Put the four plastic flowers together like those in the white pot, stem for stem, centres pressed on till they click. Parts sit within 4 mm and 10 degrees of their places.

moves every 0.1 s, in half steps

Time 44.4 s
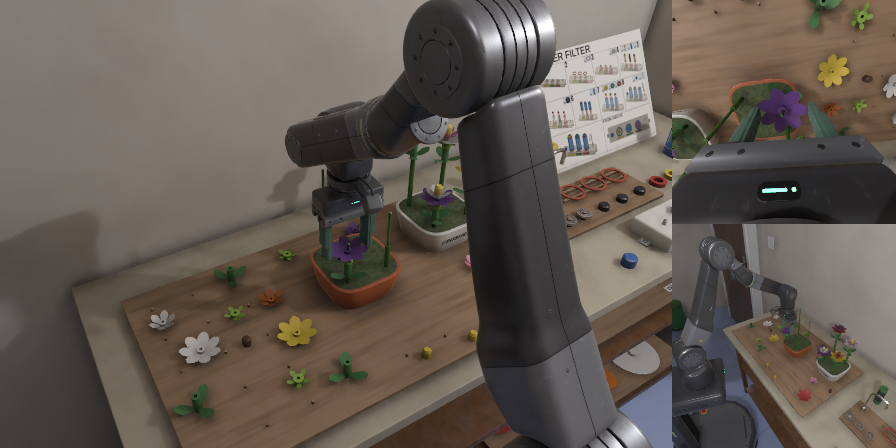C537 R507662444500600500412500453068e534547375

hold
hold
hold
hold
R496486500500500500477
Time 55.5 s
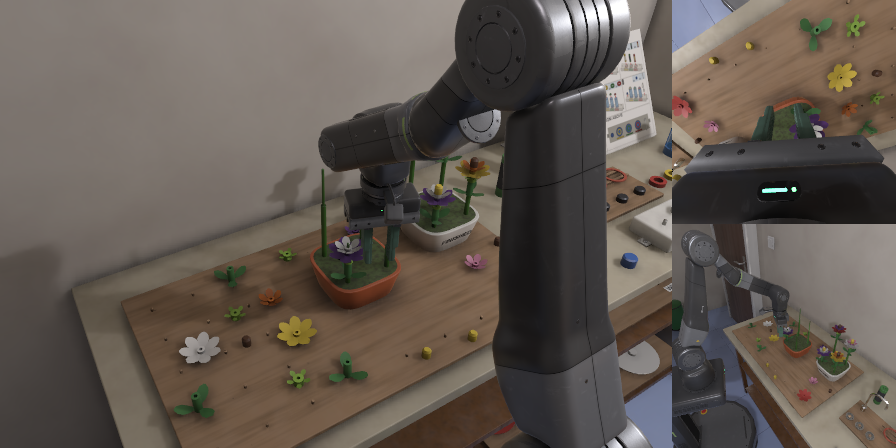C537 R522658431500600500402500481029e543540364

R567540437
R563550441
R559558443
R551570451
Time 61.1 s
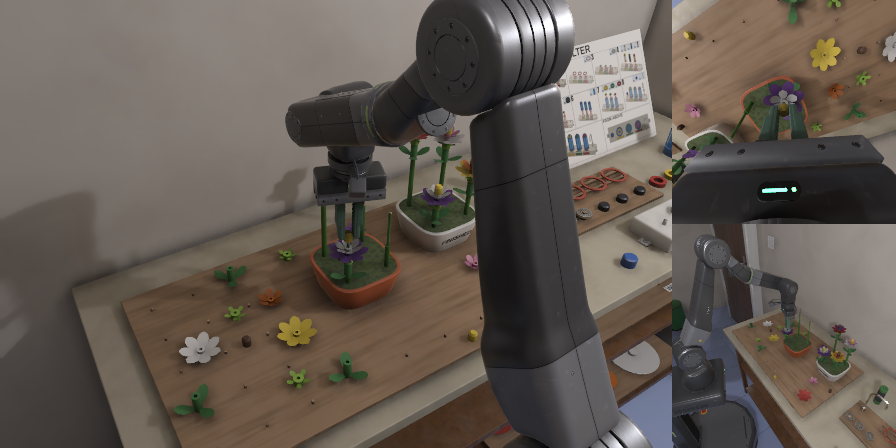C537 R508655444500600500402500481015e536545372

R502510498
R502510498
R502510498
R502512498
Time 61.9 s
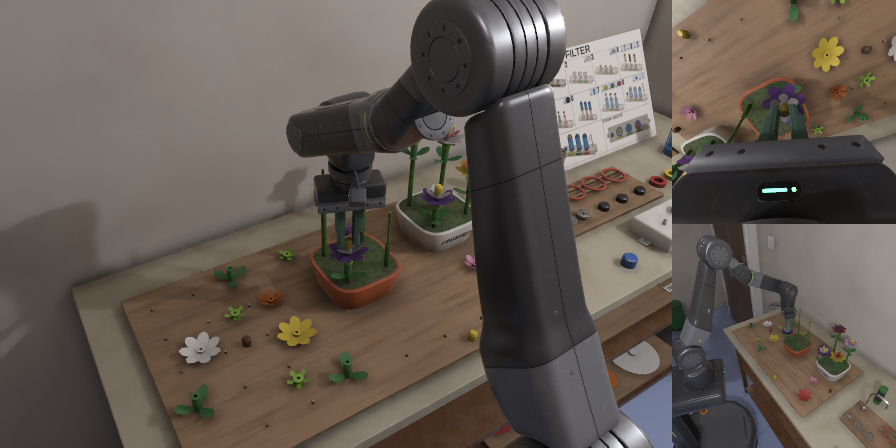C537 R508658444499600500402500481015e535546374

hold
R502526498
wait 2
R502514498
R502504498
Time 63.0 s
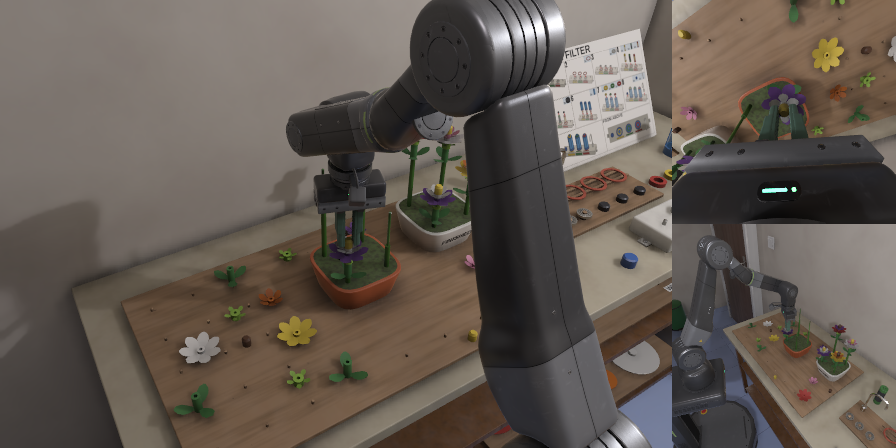C537 R508658444500600500402500481015e535546373

hold
R502498498500500500500
hold
hold
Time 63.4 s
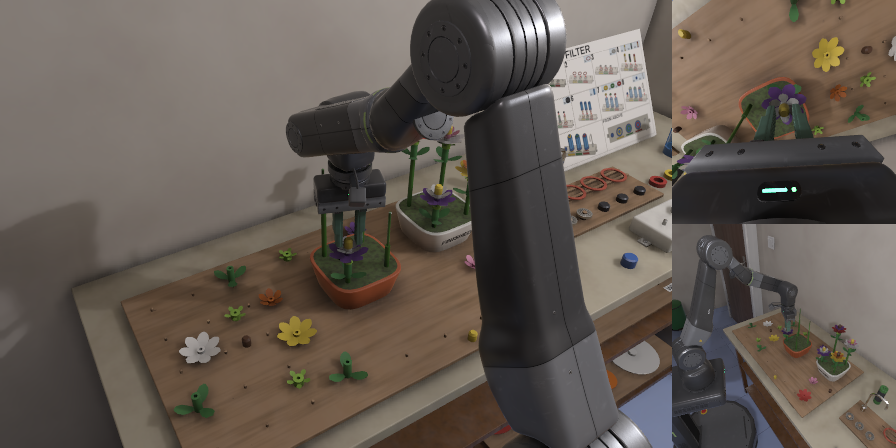C537 R508658444500600500402500481025e535546373

hold
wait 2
R500480498
R500464492
R502466474
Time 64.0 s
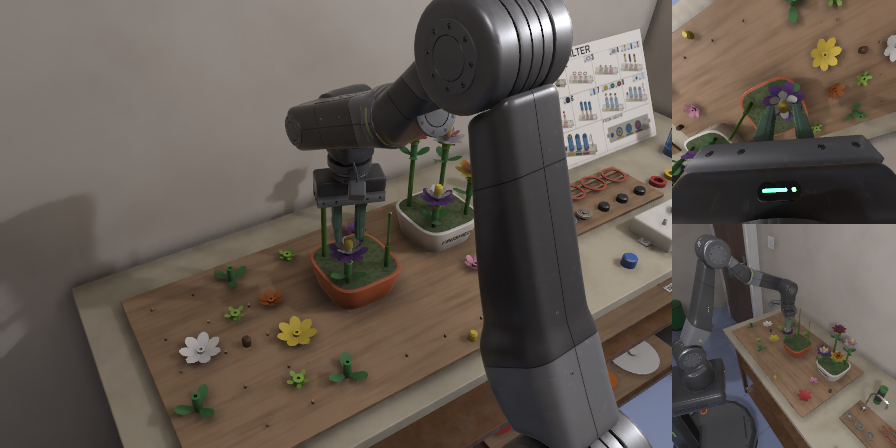C537 R508654444500600500402500481025e536545371

R501480454
R499500430
R499516414
R501530410
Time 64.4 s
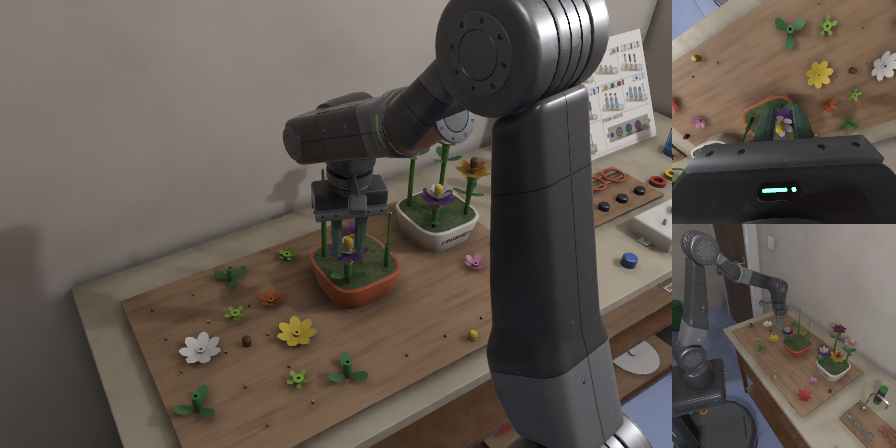C537 R507653432500600500402500481025e539540362

R501540412
R501552418
R499560424
R499570436
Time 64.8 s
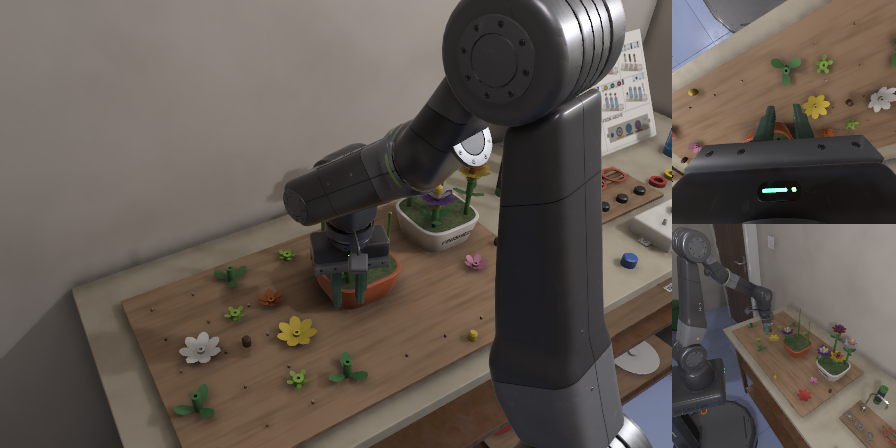C537 R507665412500600500402500481025e538539356

R501574450
R501570468
R500558482
R502540492
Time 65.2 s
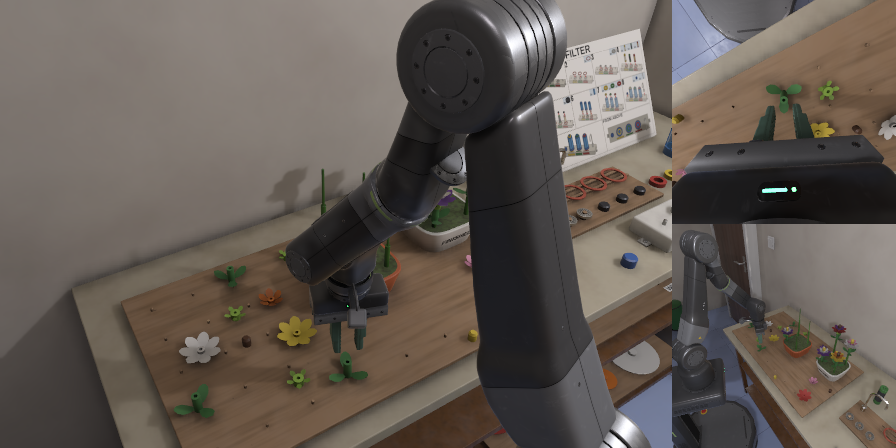C537 R507680404500600500402500481025e530543361

R502524496
R502510498
hold
hold
hold
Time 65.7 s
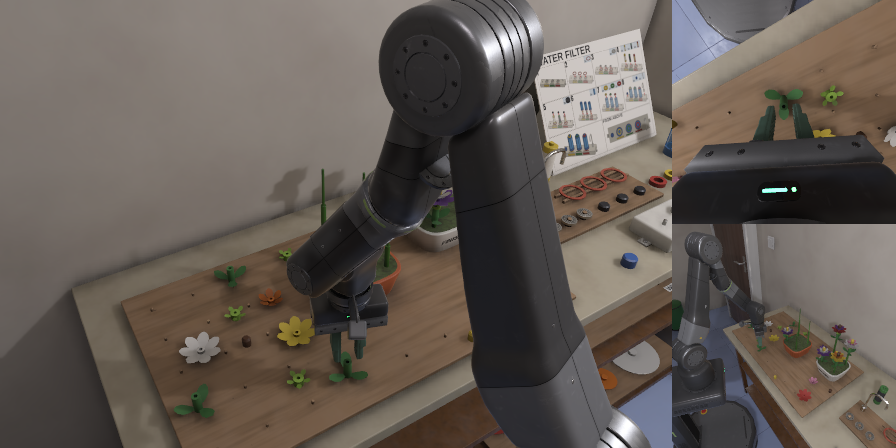C537 R507684403500600500402500481025e527544363

hold
hold
R502512500
R502524500
R502528500
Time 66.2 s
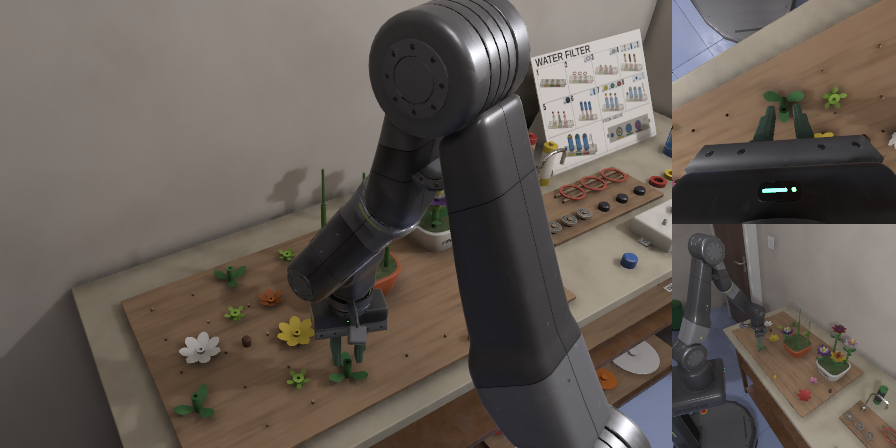C537 R507687403500600500402500481025e526546364

R502526500500500500490
R502518500
R502508500
R502502498
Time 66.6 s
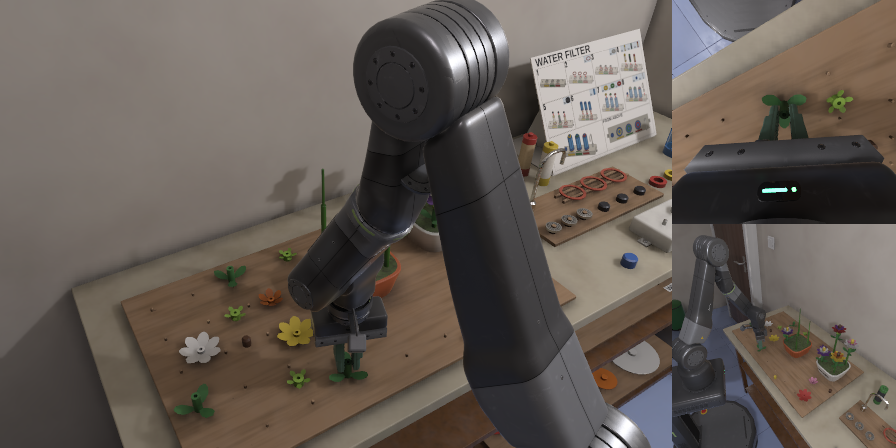C537 R507691404500600500402500481015e523548367

hold
hold
R502498500500500500495
hold
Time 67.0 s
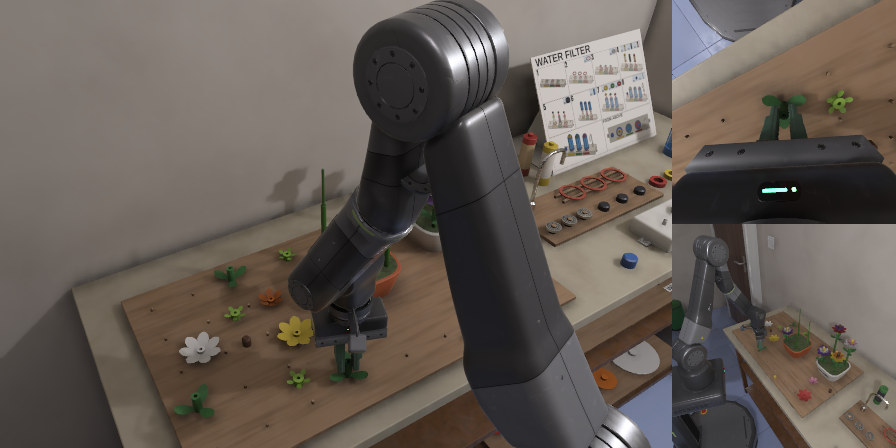C537 R507691403500600500402500481013e522548367

hold
hold
R502470500
R502440504
R508420514
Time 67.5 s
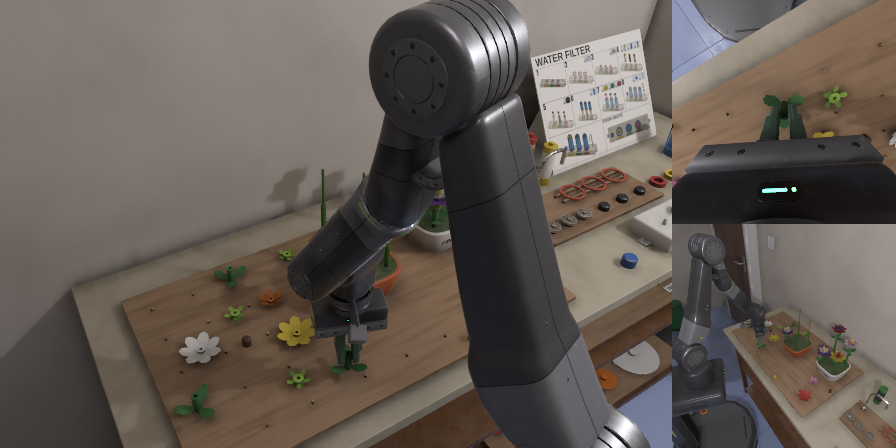C537 R507684404500600500402500481013e527545363

R512410526
R517410538
R519416550
R523424560
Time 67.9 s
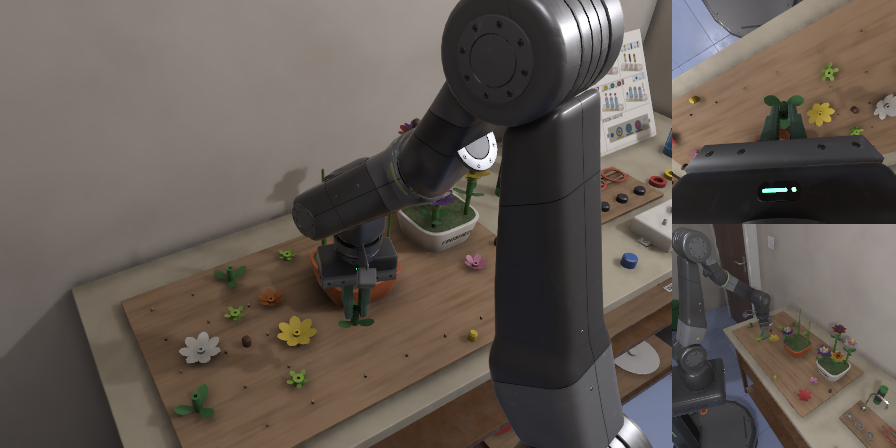C537 R510665412500600500402500481012e540539356

R525428564
R527434570
R529440574
R529446578
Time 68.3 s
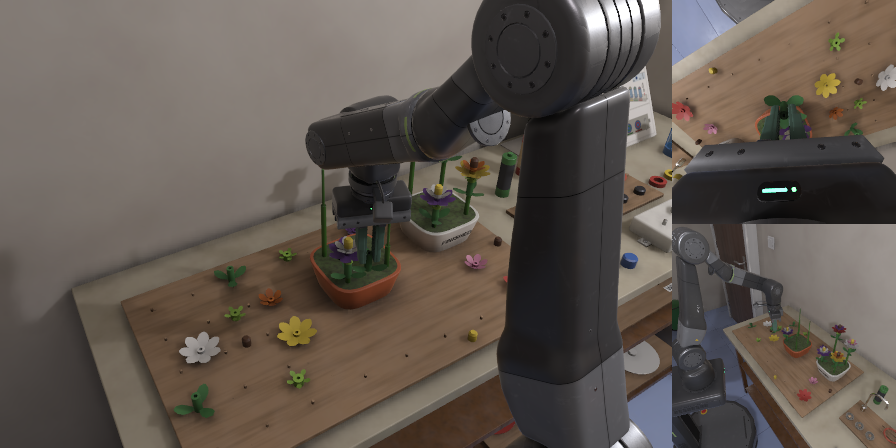C537 R516650428500600500402500481012e545538358

R531450579
R533458581
R531468581
R527480572
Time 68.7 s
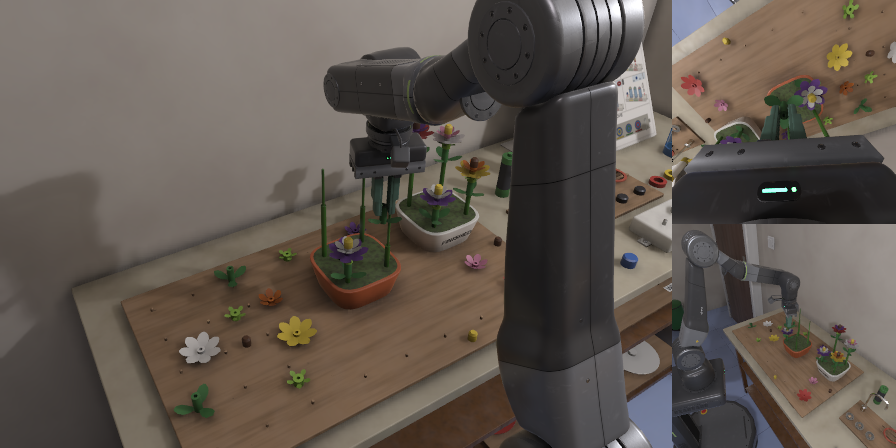C537 R523641446500600500402500481012e545541366

R523494558
R515506534
R506512514
R502506504
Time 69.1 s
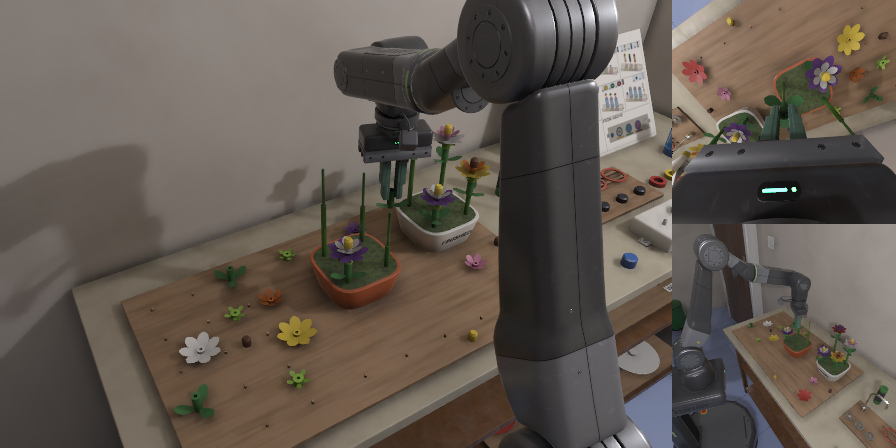C537 R526641455500600500402500481012e545544373

hold
hold
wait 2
R502504496
R502510496
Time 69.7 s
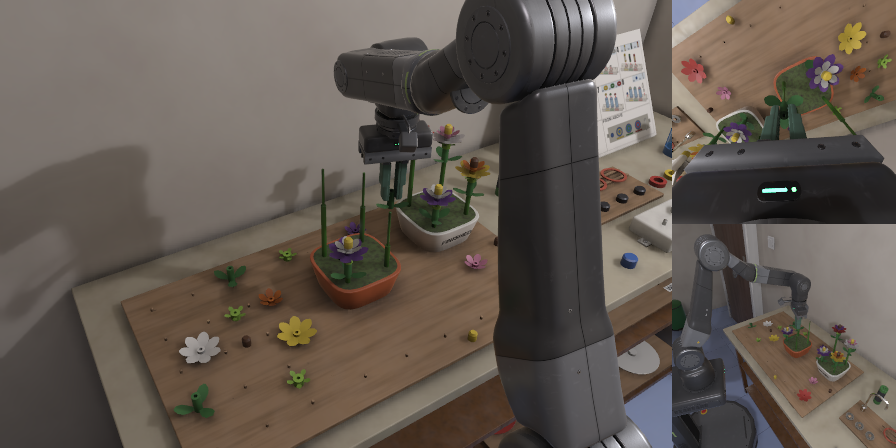C537 R526642455500600500402500481012e545544373

R502512498
R502510498
R502512498
R500516498
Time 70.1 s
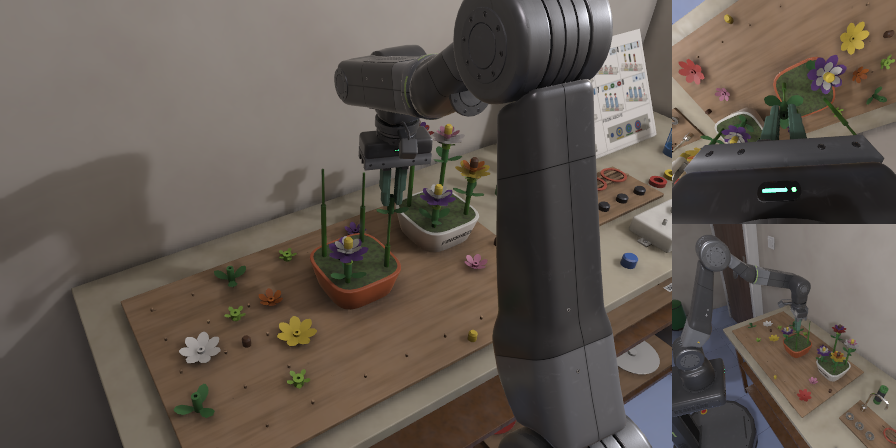C537 R526645455500600500402500481012e544544374

R500524498
R502534496
R502544498
R500550498
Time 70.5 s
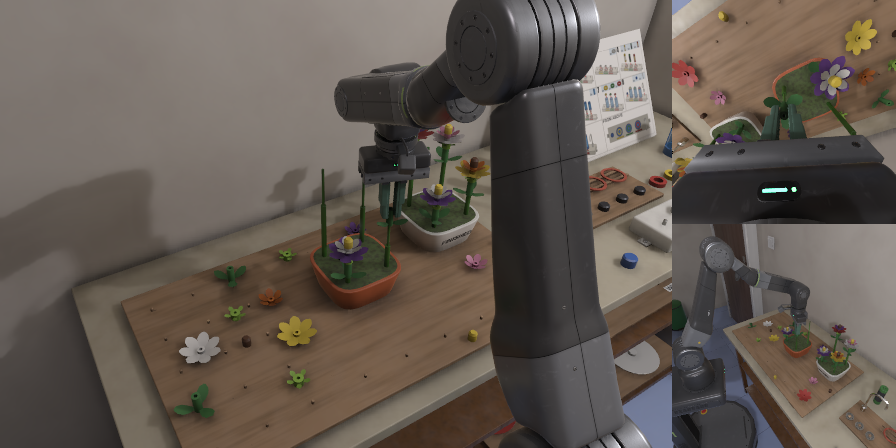C537 R526653455500600500402500481012e543546377

R500548498
R502542498
R502530498
R500518498500500500511
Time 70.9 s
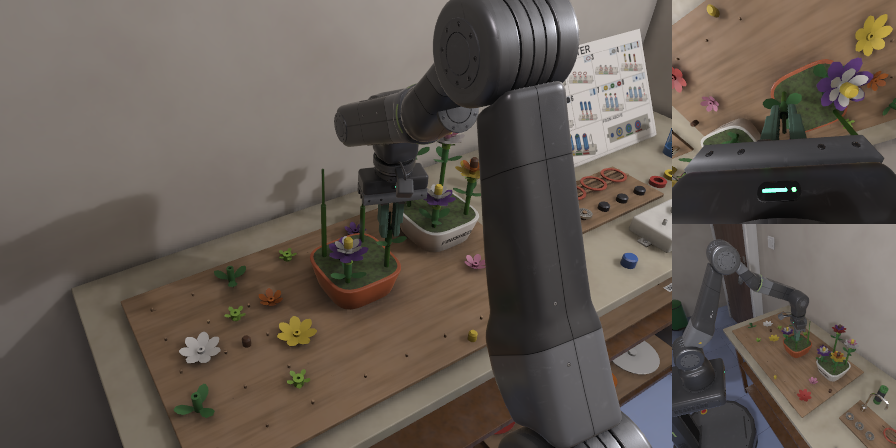C537 R526662455500600500402500481012e541549382

hold
hold
hold
hold
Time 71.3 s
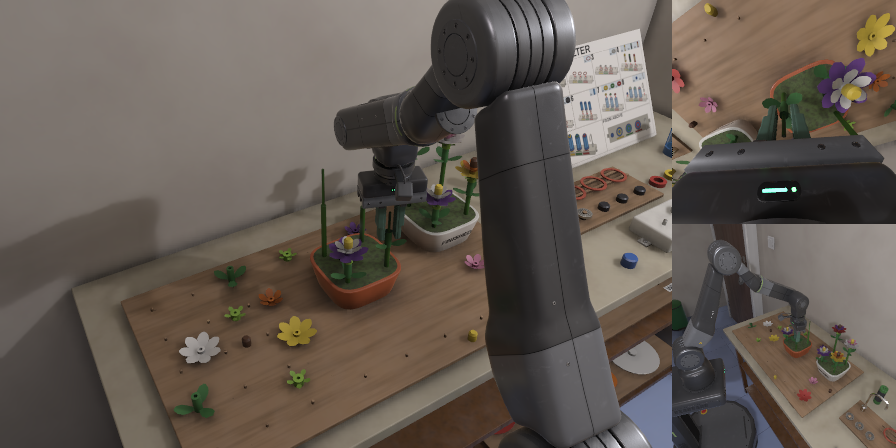C537 R526663455500600500402500481019e541549382

hold
hold
hold
R502484498
R502468496500498500527
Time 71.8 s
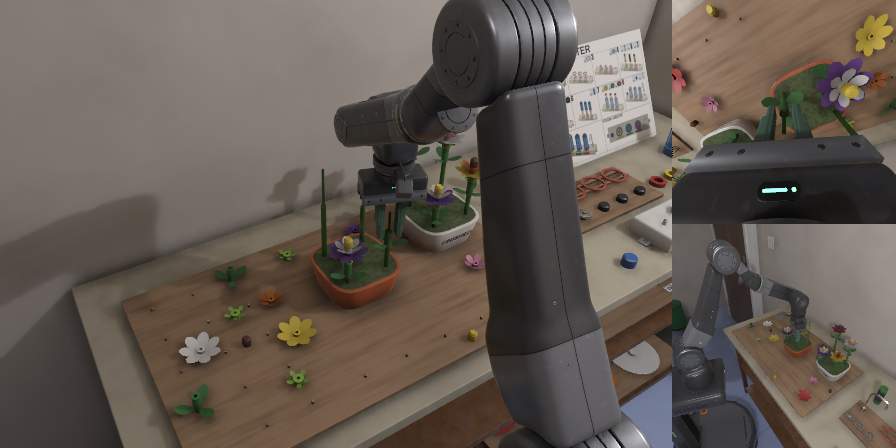C537 R526661455500600500402500481023e541549381

R502468478
R501478454500496500500
R493488428498492500500
R483496410498490500500
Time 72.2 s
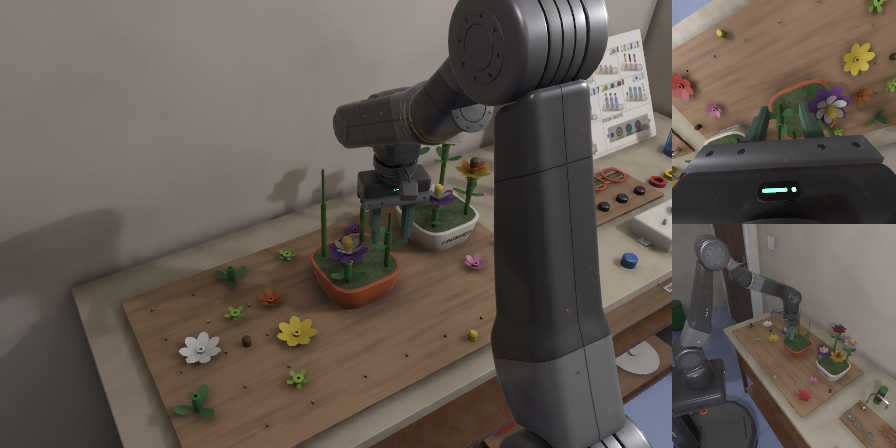C537 R525657443500600499403500477050e543544373

R468510409500490500500
R457522415500490500500
R447532425498490500500
R443538431498490500500
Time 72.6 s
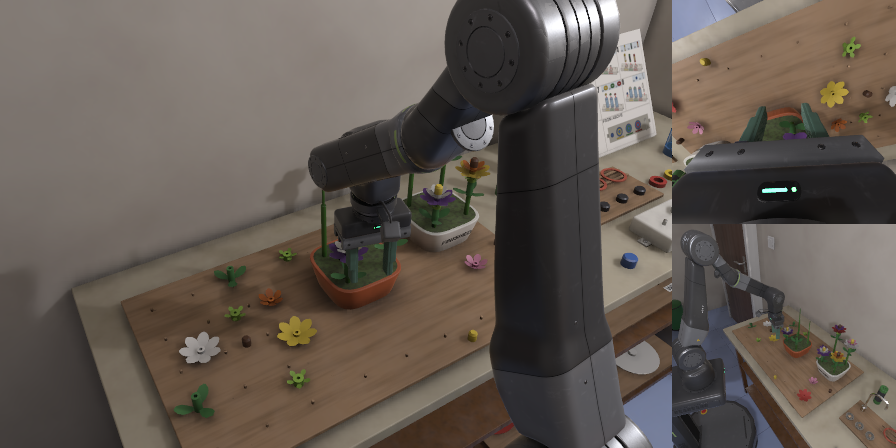C537 R515663425501600499405500469050e540541363

R441544435500492500500
R439546437500492500500
R437548439500492502500
R437550443500492502500
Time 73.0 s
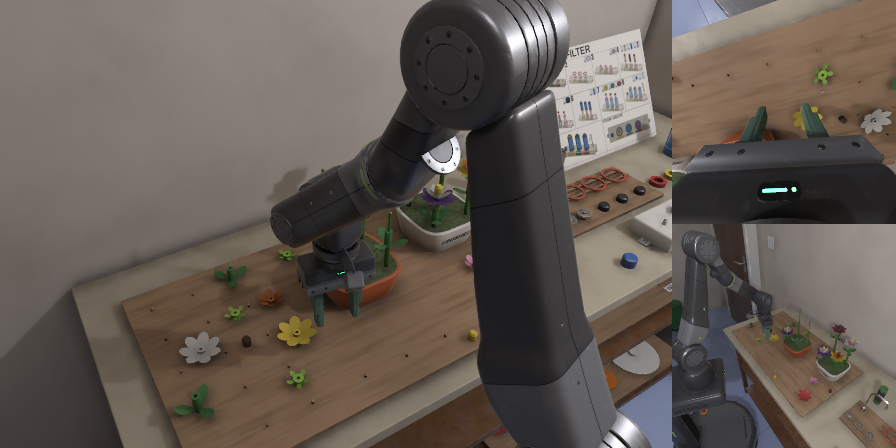C537 R501673411501600499407500463050e532543361

R441552445500492502500
R443552449500492502500
R453550457500494502500
R465544467500496502500
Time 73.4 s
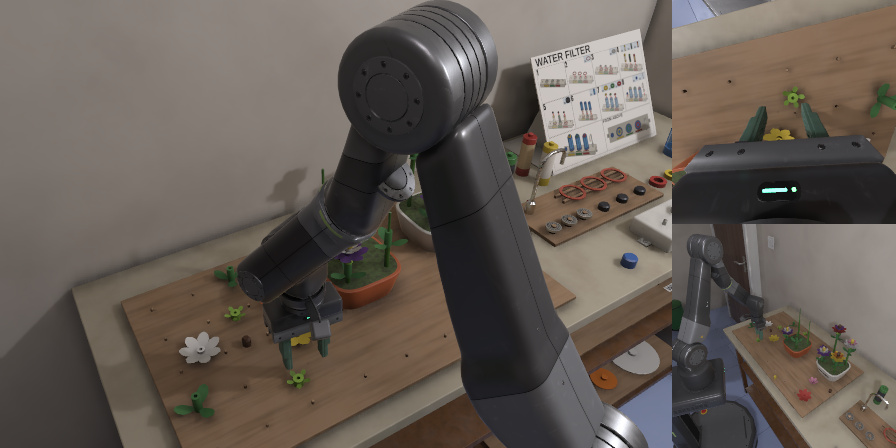C537 R489685401500600500409500459050e519547361

R480530478
R490518488
R498508496500500500500
hold
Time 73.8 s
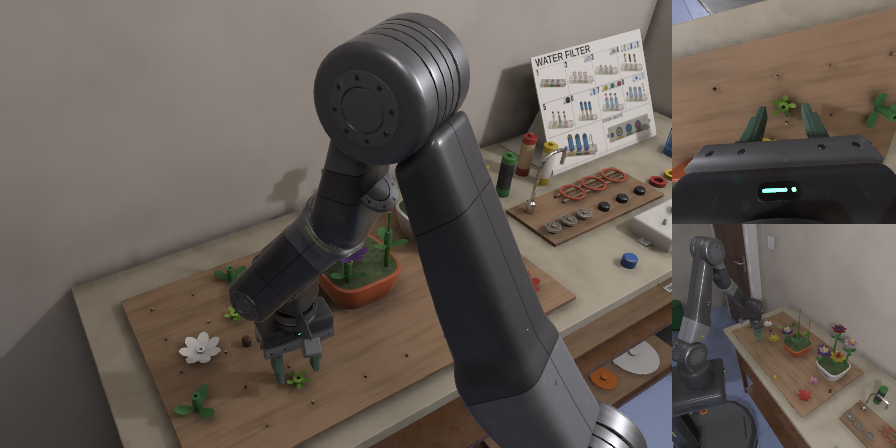C537 R487689399500600500409500458050e514550362

R500498500
hold
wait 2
R502508500500498500500
R502516500
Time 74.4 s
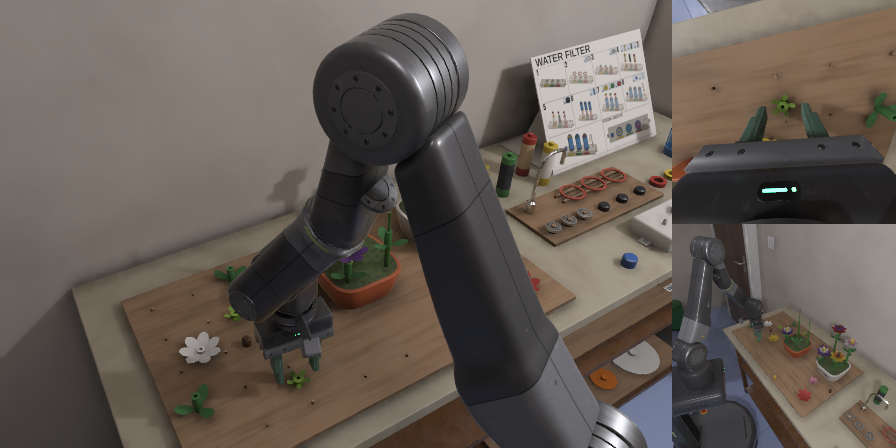C537 R487690399500600500409500458050e514551362

R502518500
R502516500500500502489
R502512500
R502506498
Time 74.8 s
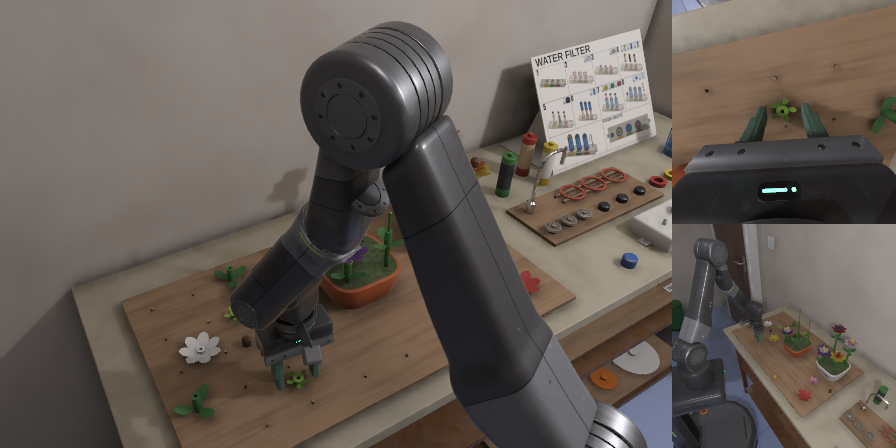C537 R487693399500600500410500457050e511553364

R502502498
hold
R502498500500500500496
hold
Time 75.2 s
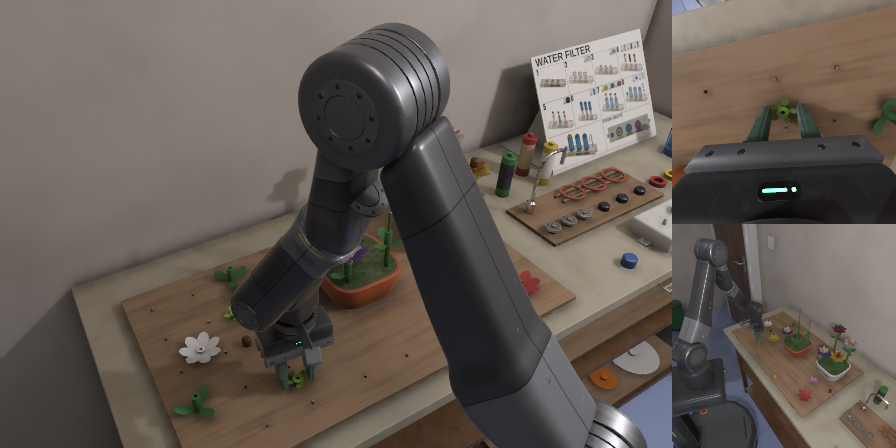C537 R487694399500600500410500457037e511553364

hold
hold
R504466502
R508432506
R516410518502498500500
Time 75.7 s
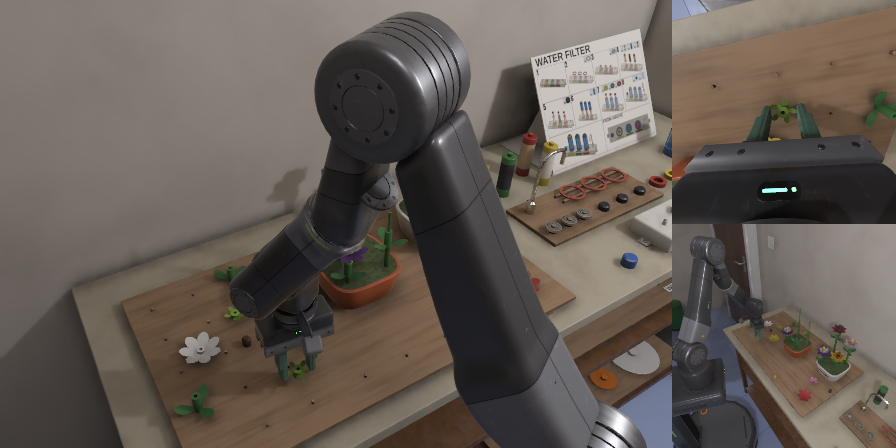C537 R487686400500600500410500457037e516549361

R527404534
R537408547500498500500
R543416557
R547426565
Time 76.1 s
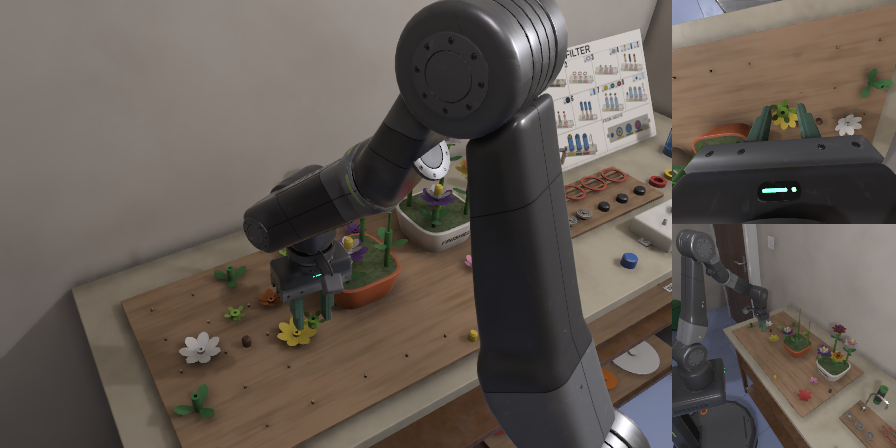C537 R494666410499600500410500456037e532541357

R551432569500498498500
R553438573
R555444575500498500500
R557450579500498500500
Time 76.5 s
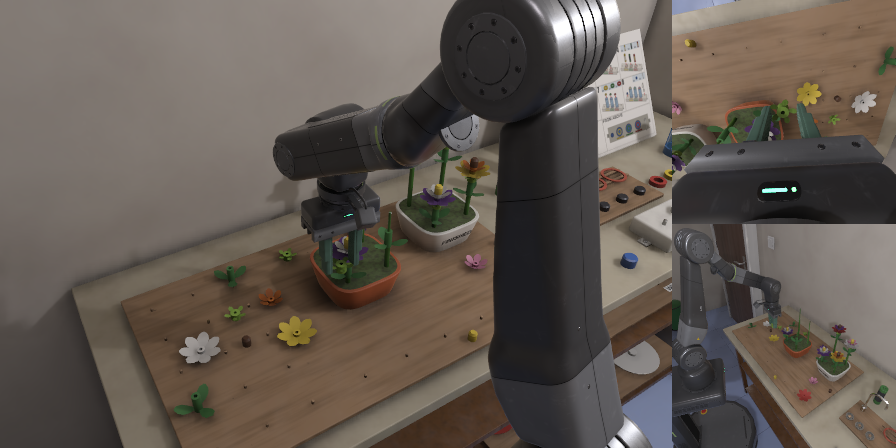C537 R506652426500600500411499455037e540540359

R559454581
R561460583502498498500
R561468583
R555480575500498500500
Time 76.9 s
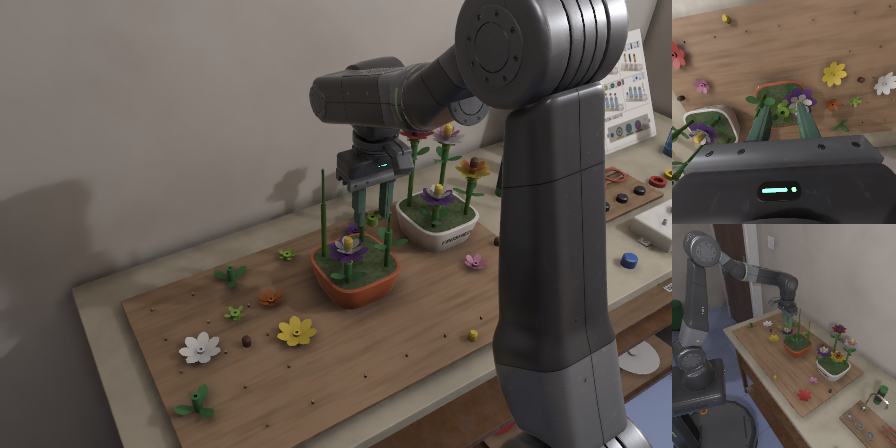C537 R519643445500600500411500453037e543541367

R547494561
R531506540
R514512520
R506508506
